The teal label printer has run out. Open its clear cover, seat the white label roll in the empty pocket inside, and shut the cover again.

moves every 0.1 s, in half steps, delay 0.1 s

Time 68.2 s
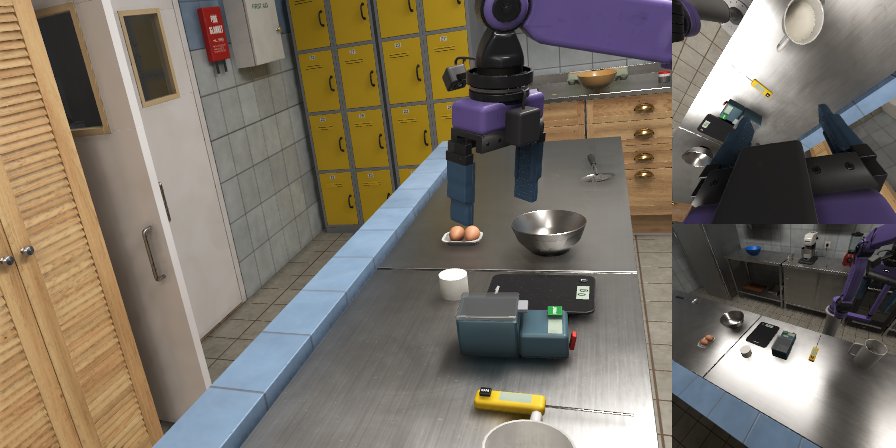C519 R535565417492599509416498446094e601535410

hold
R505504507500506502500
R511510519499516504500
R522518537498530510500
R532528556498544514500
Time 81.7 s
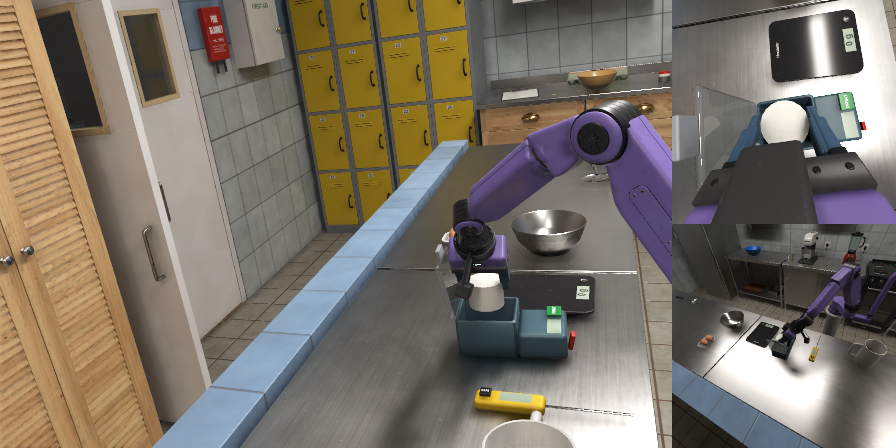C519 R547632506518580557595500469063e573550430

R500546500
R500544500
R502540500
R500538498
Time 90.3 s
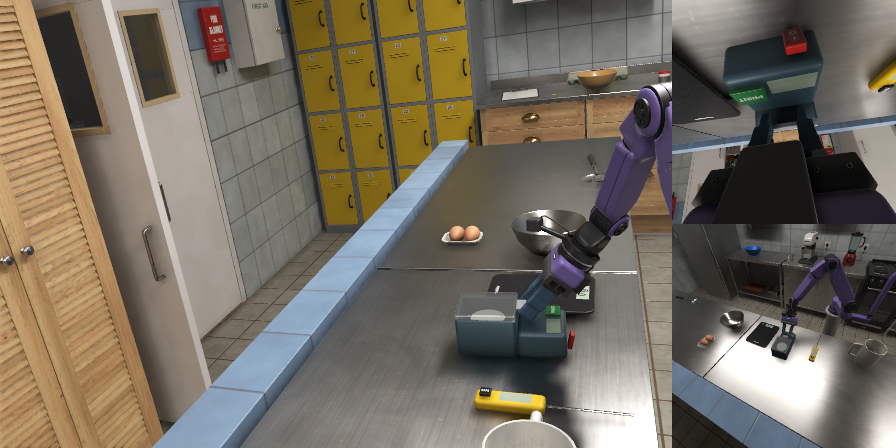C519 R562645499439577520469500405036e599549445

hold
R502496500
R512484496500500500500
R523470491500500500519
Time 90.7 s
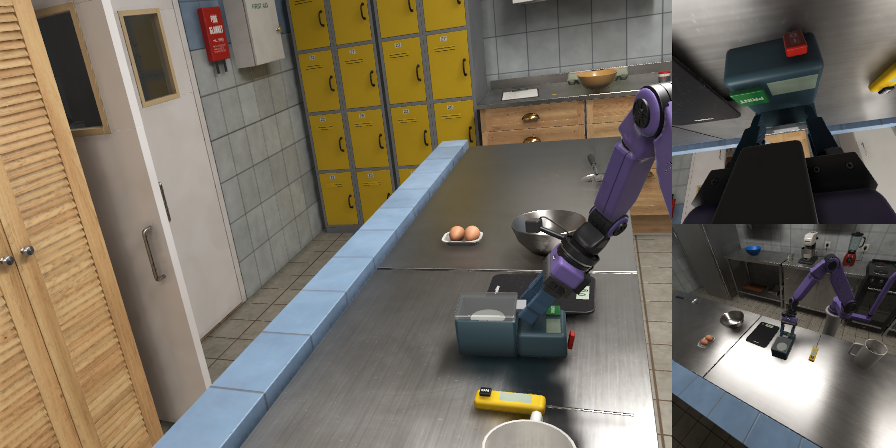C519 R563645499440578520469500405058e599549445

R537450489
R546436485500500500516
R552434482
R548440485
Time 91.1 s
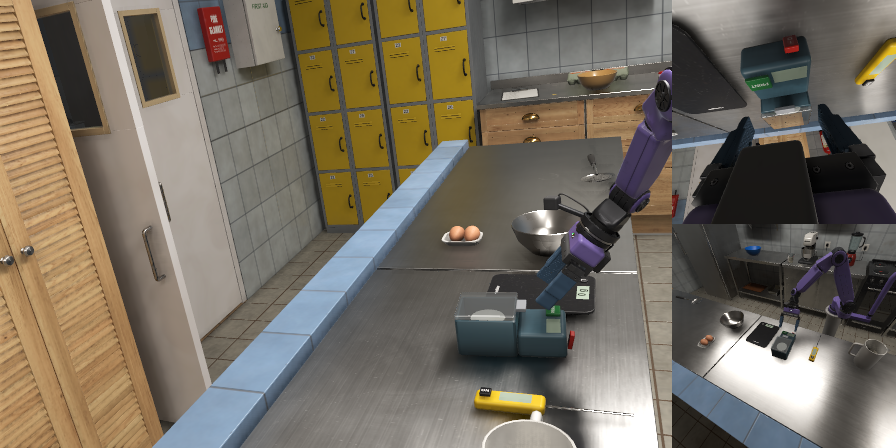C519 R572634496440578520469501405093e602543438

R535454489
R523470493
R512486496
hold
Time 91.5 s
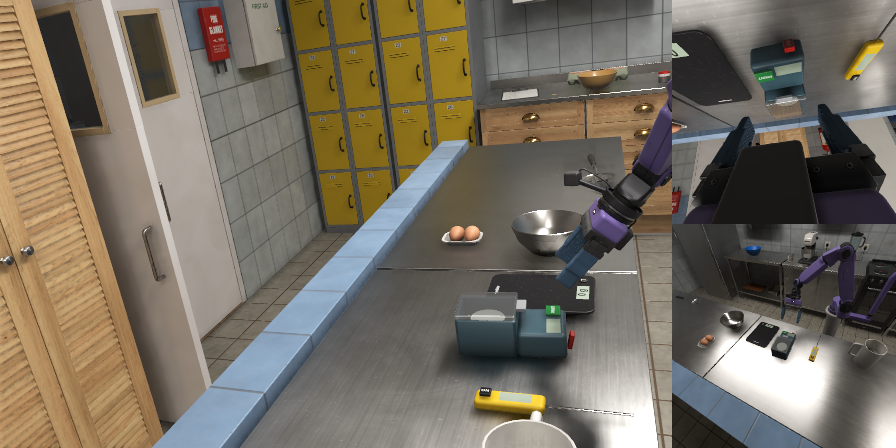C519 R579625494440578520469500405093e604539430

hold
hold
hold
hold
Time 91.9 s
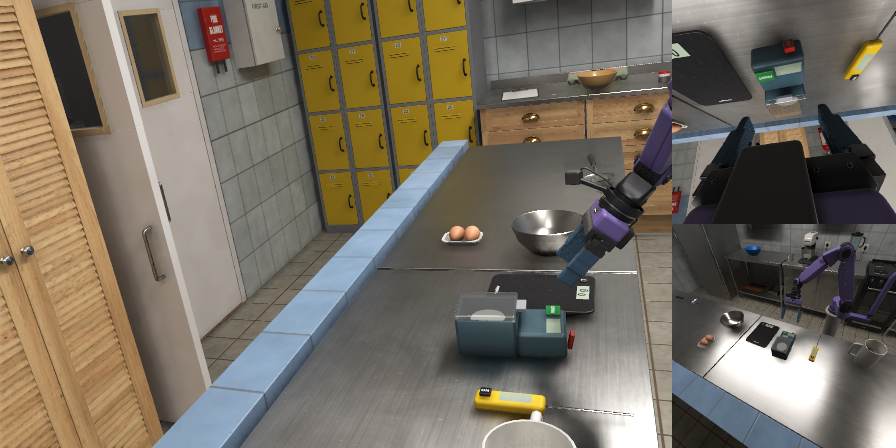C519 R579625494440578520469500405093e604539430

hold
hold
hold
hold
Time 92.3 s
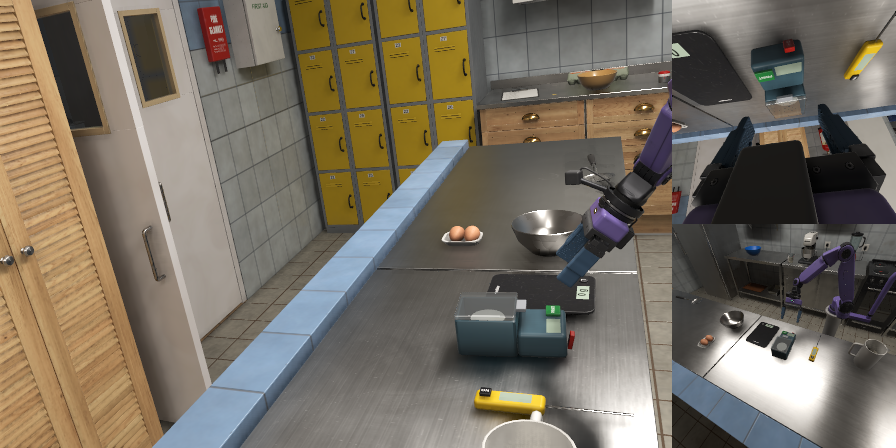C519 R579625494440578520469500405093e604539430

done
